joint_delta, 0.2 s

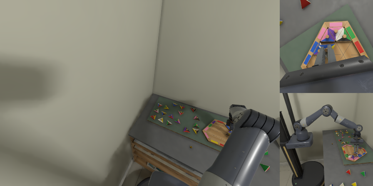R joints 19 69 46 -25 66 97, 626 -285 72, -11 -37 -92, -96 27 1, 11. Torso joints 584. Base. Camera 18 190 768, 68 33 -66, 44 -90 0

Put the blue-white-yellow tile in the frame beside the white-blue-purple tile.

R506513490503513532490 B500500500
